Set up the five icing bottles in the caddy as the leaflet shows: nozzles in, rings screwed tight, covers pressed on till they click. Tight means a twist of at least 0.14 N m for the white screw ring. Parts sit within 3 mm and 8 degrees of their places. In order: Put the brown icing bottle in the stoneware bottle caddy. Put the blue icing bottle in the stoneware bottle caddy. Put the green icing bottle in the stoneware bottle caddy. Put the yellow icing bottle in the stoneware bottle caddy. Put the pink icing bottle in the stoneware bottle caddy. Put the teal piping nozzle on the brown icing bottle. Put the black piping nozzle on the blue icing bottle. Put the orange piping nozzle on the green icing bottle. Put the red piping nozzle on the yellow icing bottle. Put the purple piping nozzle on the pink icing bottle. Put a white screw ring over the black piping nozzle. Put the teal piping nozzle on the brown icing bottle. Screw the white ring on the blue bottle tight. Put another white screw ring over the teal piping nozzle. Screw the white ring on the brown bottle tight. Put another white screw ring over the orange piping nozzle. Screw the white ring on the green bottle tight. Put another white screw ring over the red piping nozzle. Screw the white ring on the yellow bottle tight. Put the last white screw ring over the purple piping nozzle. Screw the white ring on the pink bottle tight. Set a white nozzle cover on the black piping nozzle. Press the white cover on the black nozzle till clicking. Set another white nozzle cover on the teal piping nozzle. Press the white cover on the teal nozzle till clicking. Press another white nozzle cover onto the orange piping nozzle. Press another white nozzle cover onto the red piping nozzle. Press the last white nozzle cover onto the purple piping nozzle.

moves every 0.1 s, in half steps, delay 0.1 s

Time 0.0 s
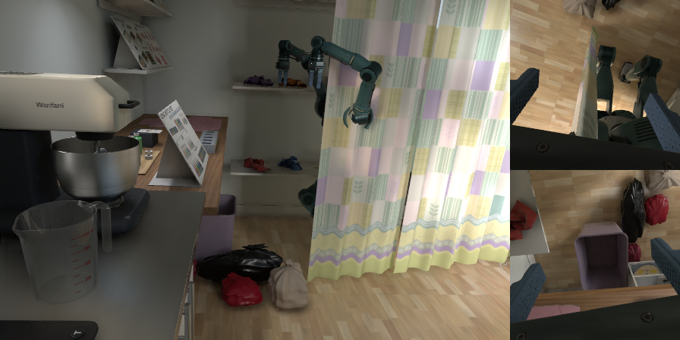C517 R540532820500600500519500402110e584499877 L575530736501600500481500598110e638506709

hold
R500498500 L500498500
R500490500e500490500 L500490500e500490500
R500480500e500478500 L500480500e500480500
R500470500e500468500 L500470500e500468500
R500462500e500462500 L500462500e500462500
R500452500e500458500 L500452500e500456502
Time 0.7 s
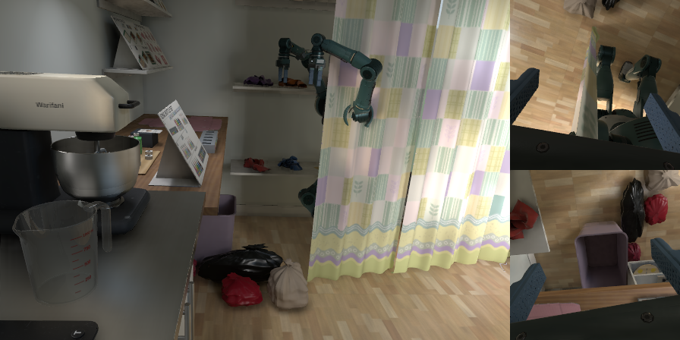C517 R540529820500600500519500402110e584496876 L575527736501600500481500598110e638503709

R500446500e499456496 L500446500e499454504
R500448500e499456496 L500448500e499454504
R500454500e500456500 L500454500e500456502
R500460500e500458500 L500458500e500458500
R500462500e500458502 L500462500e500460498
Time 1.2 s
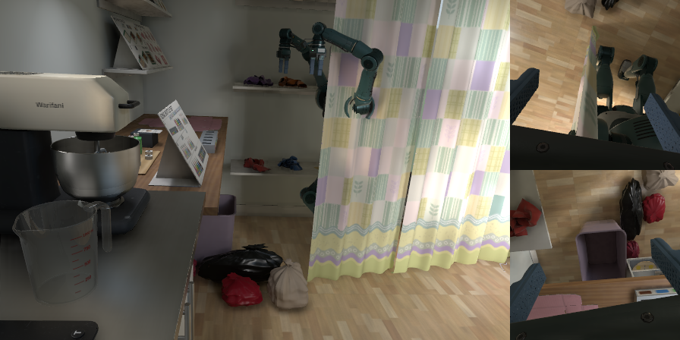C517 R540515820500600500519500402110e584484876 L575513736501600500481500598110e638491710

R500460500e500458500 L500460500e500458498
R500456500e500458500 L500458500e500458500
R500456500e500458500 L500458500e500458500
R500460500e500458500 L500460500e500458500
R500458500e500458500 L500458500e500458500
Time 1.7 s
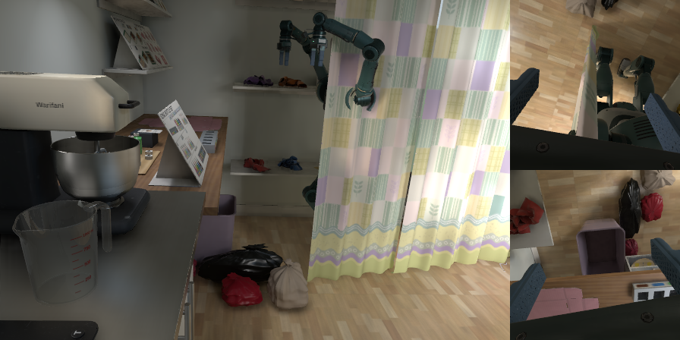C517 R540504820500600500519500402110e584473876 L575502736501600500481500598110e638480710

R500460500e500458500 L500458500e500458500
R500458500e500458500 L500456500e500458500
R500460500e500458500 L500460500e500458500
R500458500e500458500 L500460500e500458500
R500458500e500458500 L500458500e500458500
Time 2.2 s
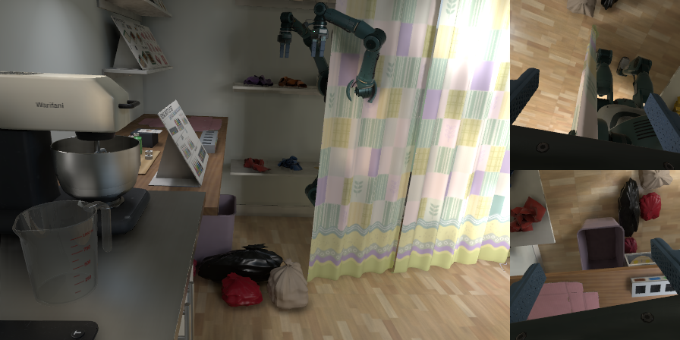C517 R540493820500600500519500402110e584462876 L575491736501600500481500598110e638469710

R500458500e500458500 L500458500e500460500
R500458500e500458500 L500458500e500458500
R500458500e500458500 L500458500e500458500
R500460500e500458500 L500460500e500458500
R500462500e500458502 L500462500e500460498
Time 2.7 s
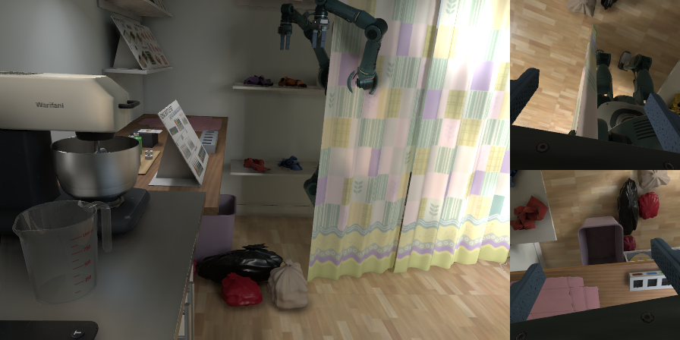C517 R540482820500600500519500402110e584451876 L575480736501600500481500598110e638457710

R500460500e500458502 L500460500e500458498
R500462500e500458502 L500462500e500460498
R500472500e501460504 L500472500e503464497
R500482500e501472504 L500482500e503476497
hold
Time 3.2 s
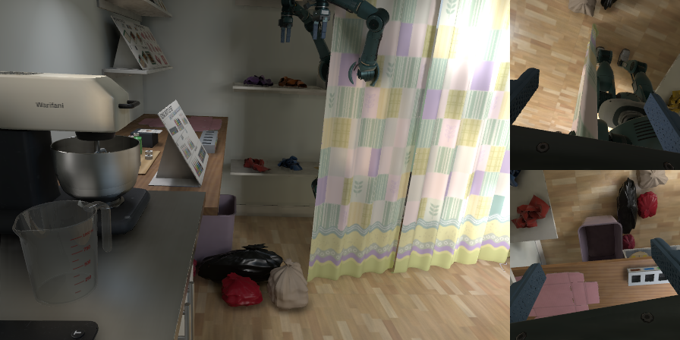C517 R540472820500600500519500402110e584440876 L575471736501600500481500598110e638447709

hold
hold
hold
R500498500
E501501
E513509
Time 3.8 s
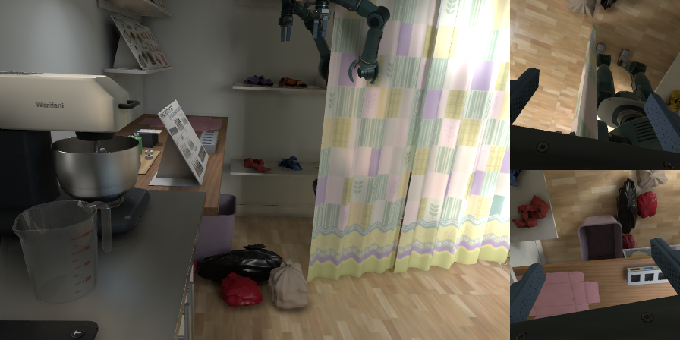C517 R540471820500600499519500402110e584439877 L575470736501600500481500598110e638446709

E538525
E571546
E604567
E631584
E648595
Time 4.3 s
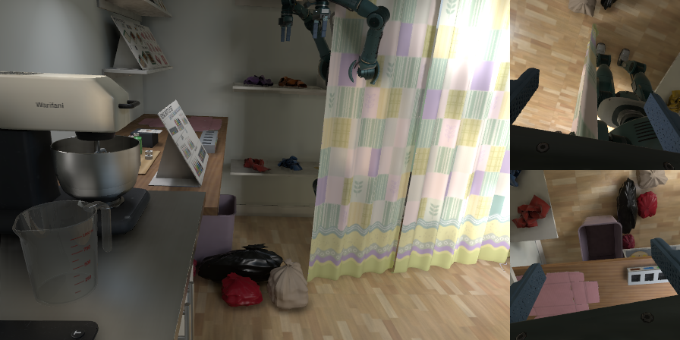C517 R540471820500600500519500402110e584439876 L575470736501600500481500598110e638446709

E652598
E645593
E626582
E597563
E562540
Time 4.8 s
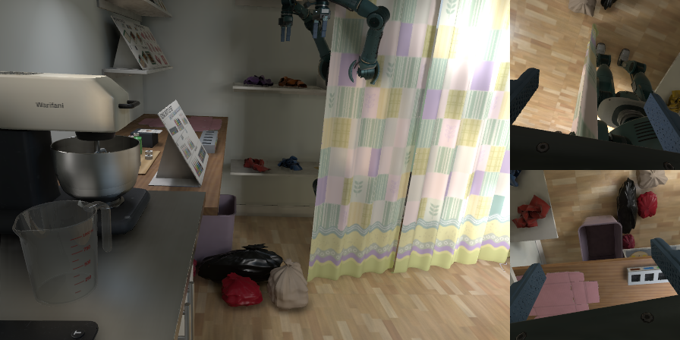C517 R540471820500600500519500402110e584439876 L575470736501600500481500598110e638446709

hold
hold
hold
hold
hold
hold
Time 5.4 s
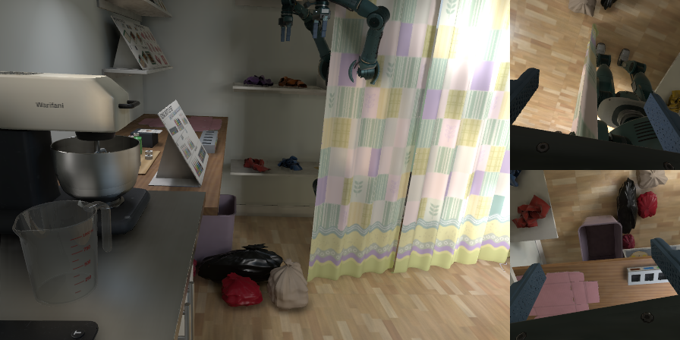C517 R540471820500600500519500402110e584439876 L575470736501600500481500598110e638446709

E499500
E492497
E477493
E455486
E430478
E404470
E381463
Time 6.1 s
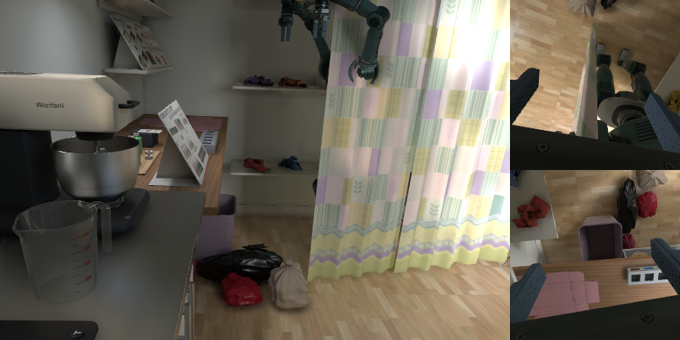C517 R540471820500600500519500402110e584439876 L575470736501600500481500598110e638446709

E362457
E345452
E331447
E322444
E316443
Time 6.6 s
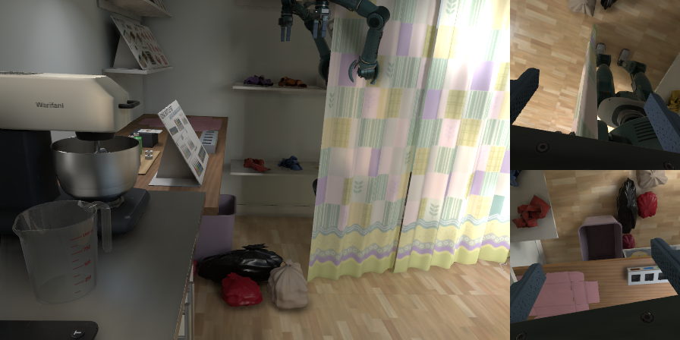C517 R539471820500600500519500402110e584439876 L575470736501600500481500598110e638446709

E315443
E318444
E326446
E337449
E352454
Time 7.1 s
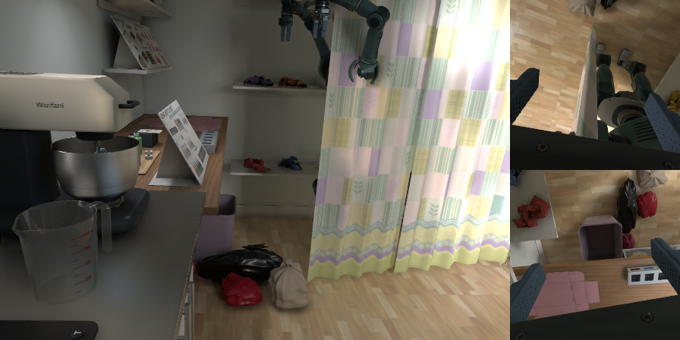C517 R540471820500600500519500402110e584439876 L575470736501600500481500598110e638446709

E371460
E392466
E416474
E442482
hold
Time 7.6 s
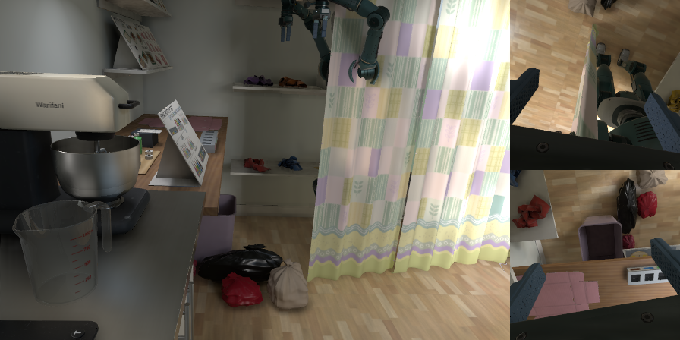C517 R540471820500600500519500402110e584439876 L575470736501600500481500598110e638446709

hold
hold
hold
hold
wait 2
L497504492500488500500
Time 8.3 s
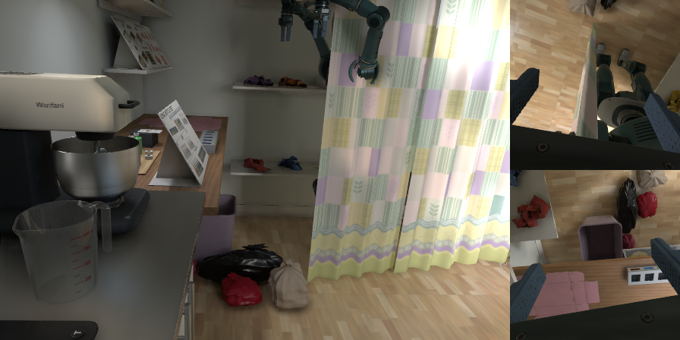C517 R540471820500600500519500402110e584439876 L575470736501600500481500598110e638446709

L492508482500474500500
L489514469500458500500
L486520460503444499500
L484522455503434499500
L485522453503432499500
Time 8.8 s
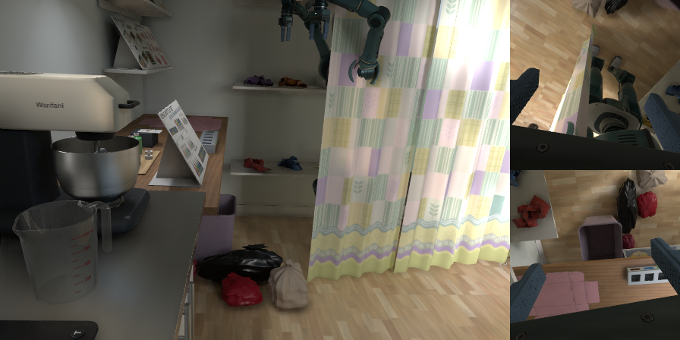C517 R540471820500600499519500402110e584439876 L573472731501600501454500589110e639446709

L485522453501430498500
L483524452503432497500
L483524452503432497500
L483524452503432499500
L483522452502430501500e495512487
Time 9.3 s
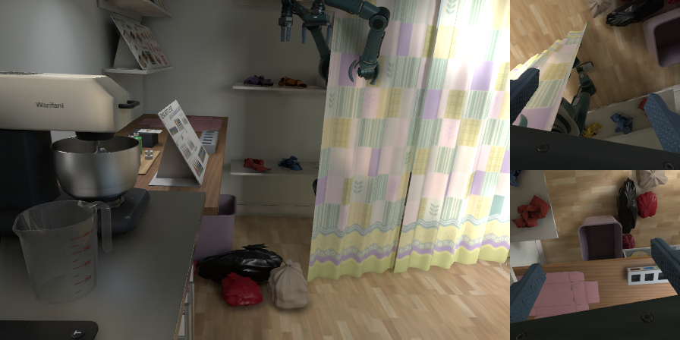C517 R540471820500600499519500402110e584439876 L569479718502600504410500544110e639447708

L482522454502430501500e493514484
L482524454503432499500
L481524451503432499500
L481522451504430502500e494510489
L481522451503430503500e494516482
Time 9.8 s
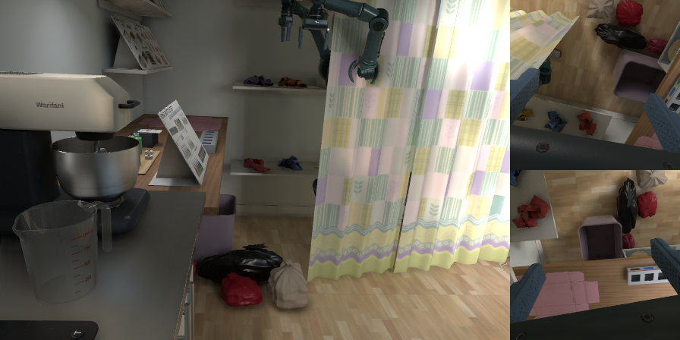C517 R539471820500600499519500402110e584439876 L564485705499600506402501482110e637449706

L483524452502432501500e493512486
L481524451502432501500
L482522454502432501500
L483520456501436503500e492514488
L486518462501444503500e493516486
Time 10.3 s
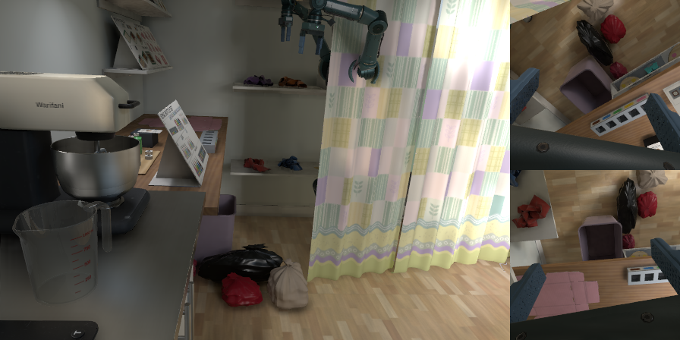C517 R539471820500600500519500402110e584439876 L559491693494600506431501428110e635451703

L488516467501456503500
L492510477499470502500
L495506487499482502500
L498502495500490500500
hold
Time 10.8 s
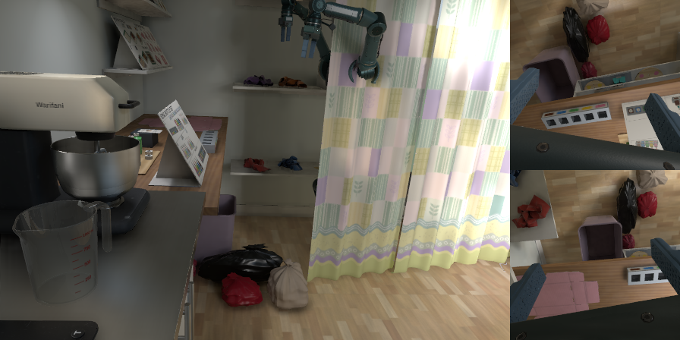C517 R539471820500600500519500402110e584439876 L556494685490599504461500408110e634453701

L500500500500500500500
hold
hold
L508502497498498495500
L516506492496496490500
L530508486494494482500
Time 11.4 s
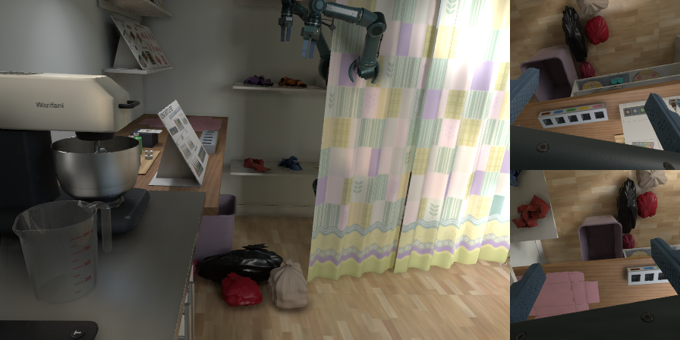C517 R540471820500600500519500402110e584439876 L557495685492600503463500407110e634453702

L544510483492492477500
L553510483491490475500
L554508484490490472500
L551504486492492473500
L548502489494492474500
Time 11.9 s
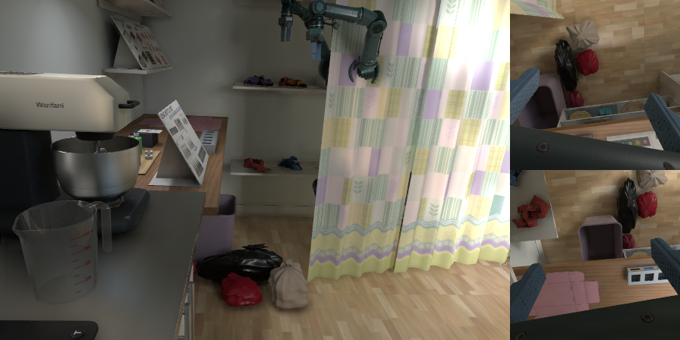C517 R540471820500600500519500402110e584439876 L568497681511599496470500404110e634451703

L540500493494492478500
L533498494495494481500
L523498497496496488500
L514500497499498493500
L507500499500500496500
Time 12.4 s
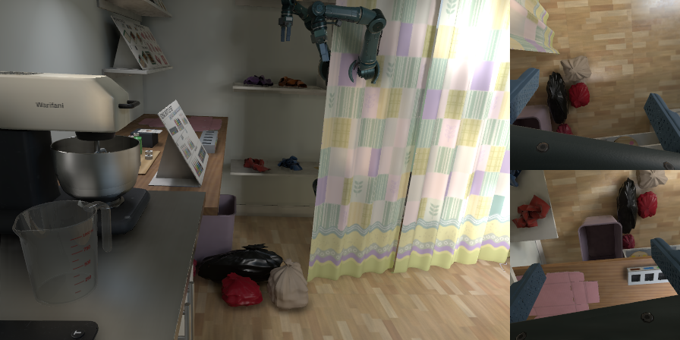C517 R539471820500600500519500402110e584439876 L578497678530595492476500403110e634449705

hold
hold
E502501
E519515
E548539
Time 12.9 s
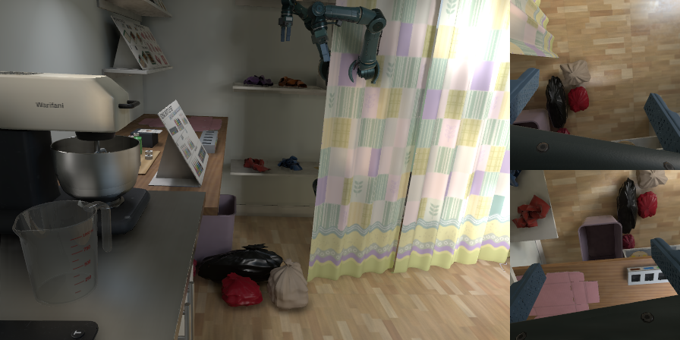C517 R539471820500600500519500402110e584439876 L579497678532595492476500403110e633449705

E582566
E607587
E614593
E601582
E570557
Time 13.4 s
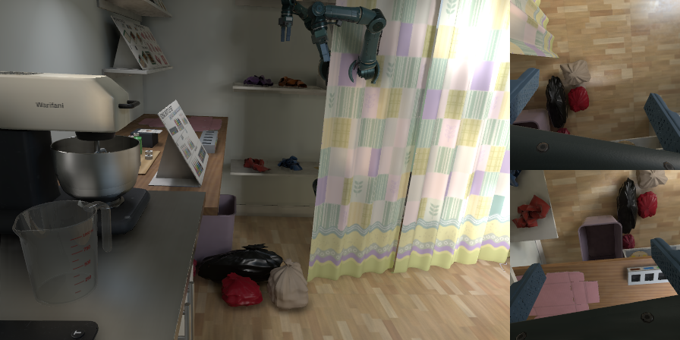C517 R540471820500600500519500402110e584439876 L579497678532595492476500403110e633449705

hold
hold
hold
hold
hold
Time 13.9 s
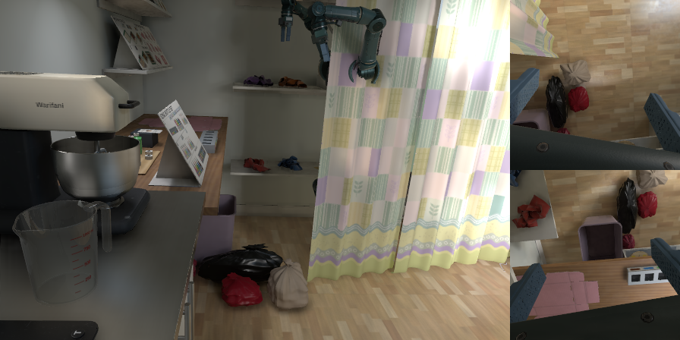C517 R540471820500600500519500402110e584439876 L579497678532595492476500403110e633449705

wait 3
B500502500
B499505500
B499507500
B499509500
L500500500 B499511500
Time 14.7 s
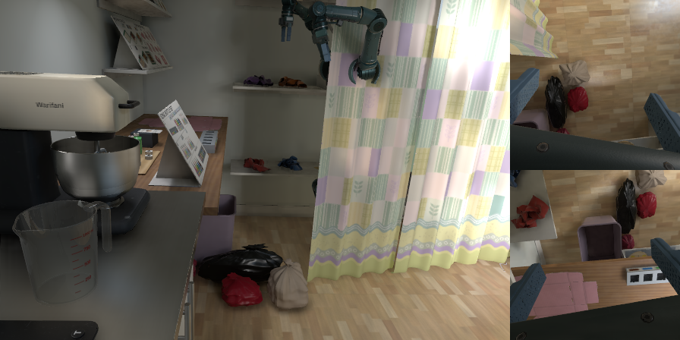C517 R540471818500600500519500402110e585439875 L580497676532595492476500403110e634449704

B498513500
B498515500
B497517501
B497518501
B497520500
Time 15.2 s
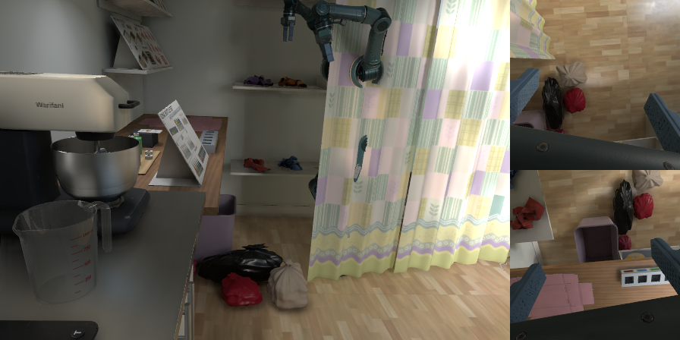C517 R543471811500600499519499402110e587439868 L582497669532595492476500403110e636449697

B497522500
B497524500
B496526501
B496528501
B496529501
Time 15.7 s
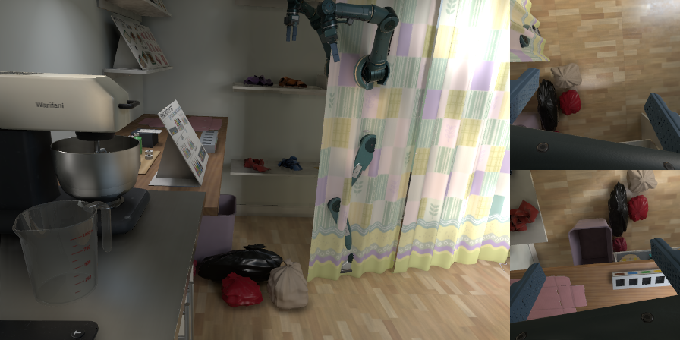C517 R547471799500600499519499402110e591439857 L586497657532595492476500403110e640449686

B496531500
B495532500
B495533500
B495535501
B495537501
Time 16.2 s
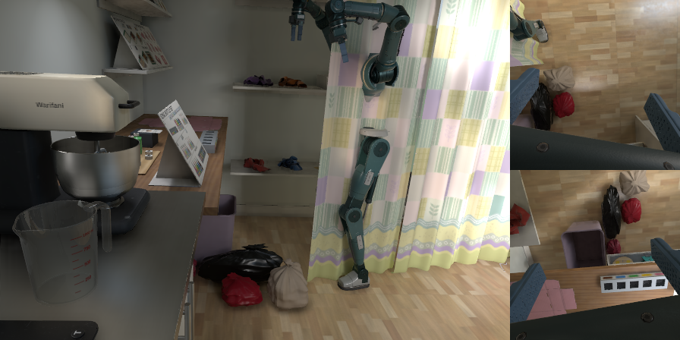C517 R553471783500600499519499402110e596439841 L592497641532595492477500403110e646449670

B495537501
B494537500
B494538500
B494540501
B495541501
